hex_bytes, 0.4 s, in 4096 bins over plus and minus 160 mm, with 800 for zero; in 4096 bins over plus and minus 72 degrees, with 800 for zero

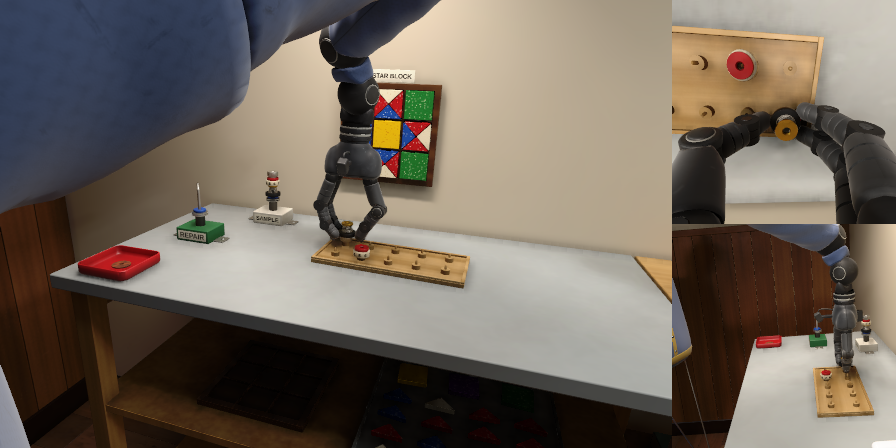R 33 289 859, -3 100 0, -94 -3 35, 28, tips 0 -27 177, 15 24 178, -15 24 179. Camera 331, 1 31 95, 100 -3 0

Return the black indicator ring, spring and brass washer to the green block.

8027FF7E1800800800ECD80083D7EA8007D77F08007CA7F5
